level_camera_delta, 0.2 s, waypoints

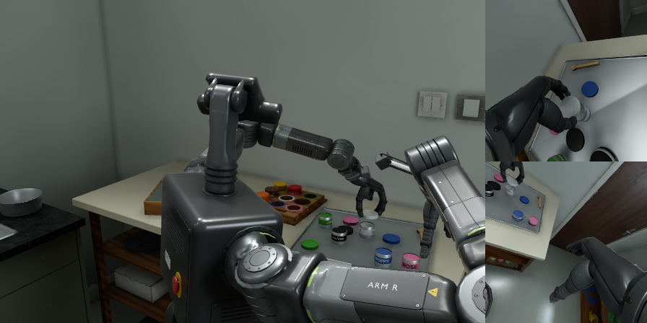R 382 415 783, 0 100 0, 75 0 66, 96, tips 15 -12 123, 21 106 124, 4 106 125, -13 107 122, -28 104 102. L 388 561 1265, 0 100 0, -94 0 -33, 46, tips 15 -16 124, 24 -77 125, 7 -77 125, -10 -42 56, -22 -41 51. Base. Camera 646, 0 29 96, 100 1 0

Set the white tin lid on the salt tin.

R500500500500500500500 L494504498500500500485t500489498i498507499m500506498r500500500l500500500 B500500500
